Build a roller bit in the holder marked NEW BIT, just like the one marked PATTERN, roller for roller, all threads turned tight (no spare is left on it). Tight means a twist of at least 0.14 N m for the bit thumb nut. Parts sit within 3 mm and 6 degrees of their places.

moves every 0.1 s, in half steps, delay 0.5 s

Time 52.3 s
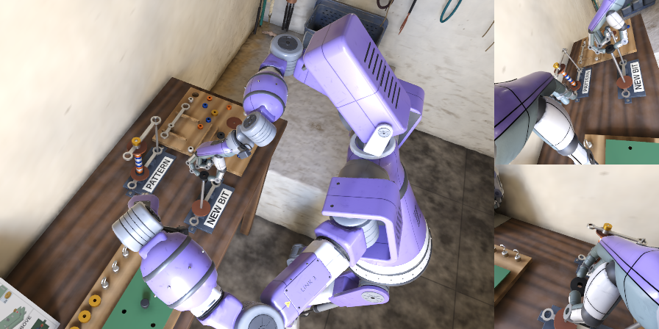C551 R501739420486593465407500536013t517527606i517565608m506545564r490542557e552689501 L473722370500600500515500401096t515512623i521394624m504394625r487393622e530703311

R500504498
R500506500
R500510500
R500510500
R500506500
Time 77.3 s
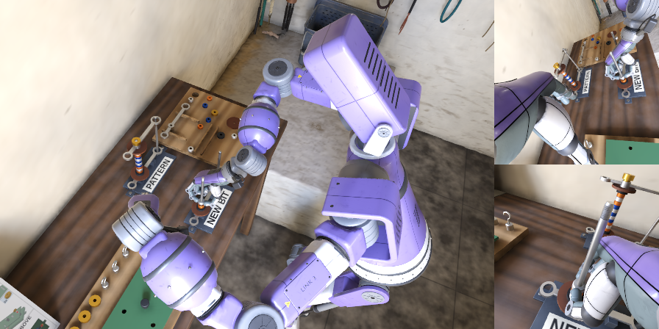C551 R500774421487593465407500536007t518531606i518561608m507545565r490542557e552710498 L473722370500600500515500401096t515512623i521394624m504394625r487393622e530703311

R500498500t500501500i500498500
Rt500499500i500501500
R500496500t500498500
R500492500t500497500i500502499
R500476500t500497500i500502499
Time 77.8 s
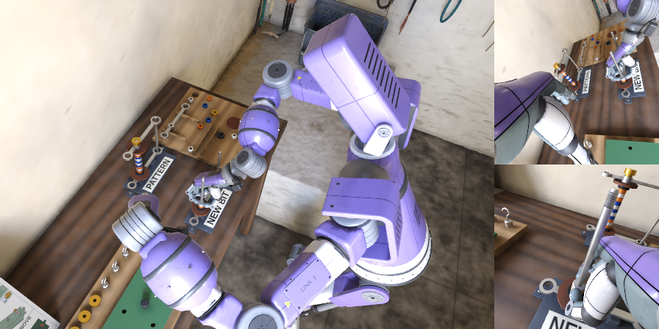C551 R500775421486593465407500536007t517531606i518562608m507545565r490542557e552710498 L473722370500600500515500401096t515512623i521394624m504394625r487393622e530703311

R500458500t499495500i499506500m500500502r500500501
R500434500m500499505r500499505e495456507
R500412500t500498500m500500506r500499505e496442509
R500396500m500500506r500499505e498434509
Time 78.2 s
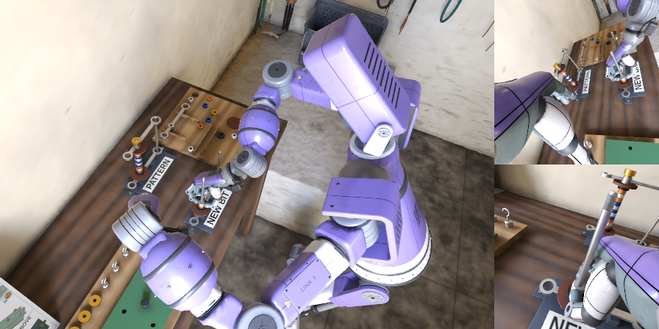C551 R501773421486593465407500536011t517529606i518563608m507545565r490542557e552710498 L473722370500600500515500401096t515512623i521394624m504394625r487393622e530703311

R500394500m500500504r500499504e499434506
R500392500m500499503e504432507
R499400506i500500499r500500502e508438508
R499430541e528458535
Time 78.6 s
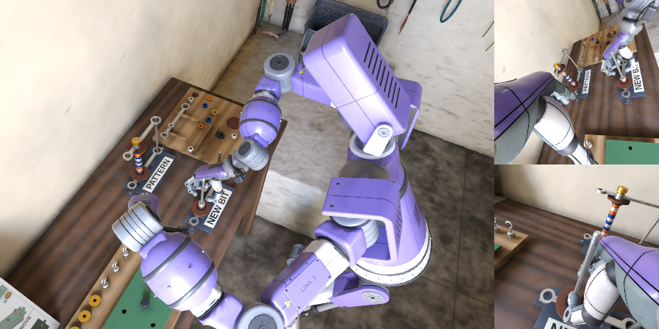C551 R500760421486593465407500536017t517524606i517569608m507544569r490541561e551701500 L473722370500600500515500401096t515512623i521394624m504394625r487393622e530703311

R501470580500502500500e551484562
R500488602e566500573
R500500609e574506574
R501504606500502500500e576506567
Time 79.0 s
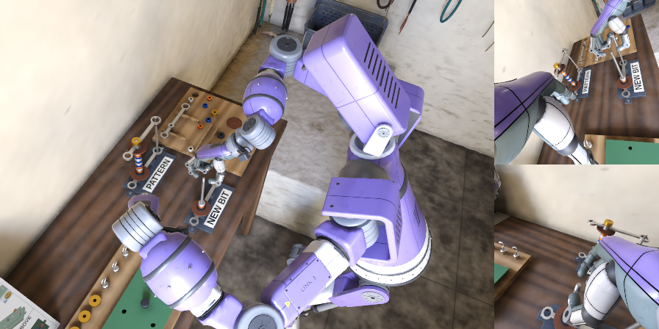C551 R500737421486593465407500536017t517525606i517569608m507543574r490540565e552687501 L473722370500600500515500401096t515512623i521394624m504394625r487393622e530703311

R501502606e579506558
R501504604e579508552
R499504607500502500500e578508544
R501512606e574510537
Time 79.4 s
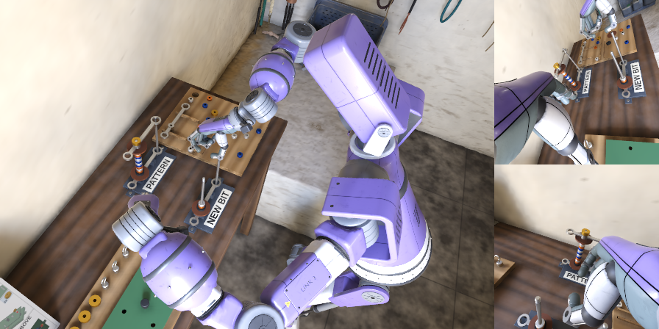C551 R501733441486593465407500537017t517525606i517569607m507543574r490540566e566685516 L473722370500600500515500401096t515512623i521394624m504394625r487393622e530703311

R501518606
R500528600500502500500
R499538597
R500548592500502500500
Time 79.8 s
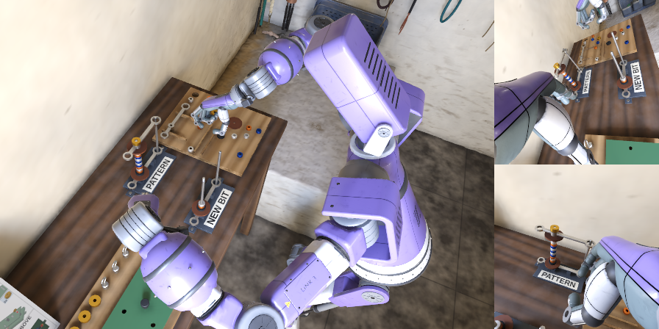C551 R501734464485593465408499539017t517525606i517569607m507543574r490540566e583687527 L473722370500600500515500401096t515512623i521394624m504394625r487393622e530703311

R502554590500504500500e535514509
R502556590
R499556588502502500500
R499558588502502500500
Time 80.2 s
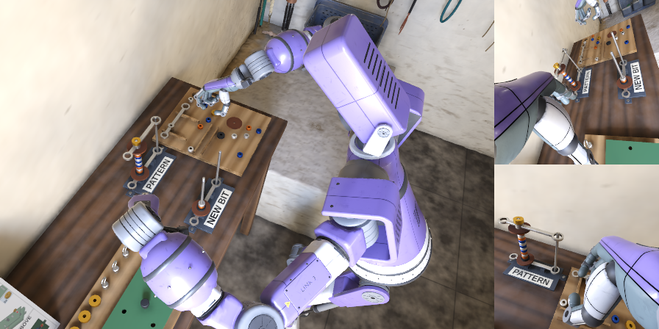C551 R501740487485593465408500539017t517525606i517569607m507543574r490540566e596691533 L473722370500600500515500401096t515512623i521394624m504394625r487393622e530703311

R501558588500504500500
R502558590
R502558590
R499556588e487516495
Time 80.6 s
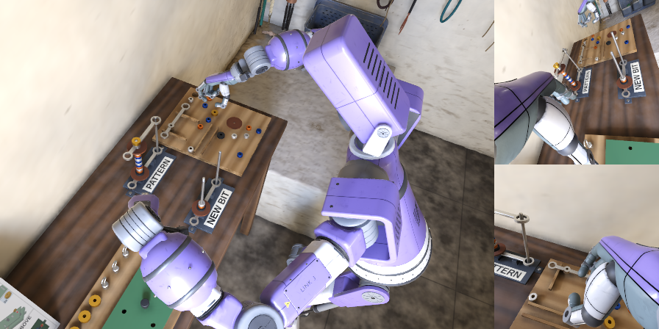C551 R501752507485593466409500541017t517525606i517569607m507543574r490540566e603695534 L473722370500600500515500401096t515512623i521394624m504394625r487393622e530703311

R500558590502502500500
R500554584502504502500
R501552578
R499538560
